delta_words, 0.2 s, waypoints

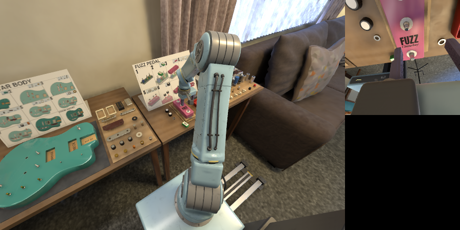R 65 556 615, 0 100 0, 84 0 54, 66. Camera 1446, 0 73 68, 100 0 0

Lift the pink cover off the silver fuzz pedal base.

R left 21 down 12 away 1 tipaway 0
